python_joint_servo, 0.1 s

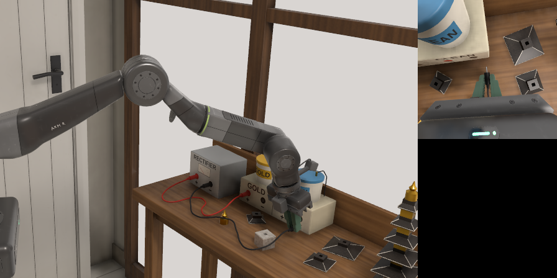R joints 3 76 32 10 54 -31, 857 -77 46, 31 13 -94, 39 -92 0, 11. Torso joints 475. Camera 268 -1175 702, 28 90 -33, 96 -28 5
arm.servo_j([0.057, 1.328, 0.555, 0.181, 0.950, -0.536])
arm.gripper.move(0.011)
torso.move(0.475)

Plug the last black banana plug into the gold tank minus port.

arm.servo_j([0.059, 1.247, 0.591, 0.180, 0.992, -0.534])
arm.gripper.move(0.000)
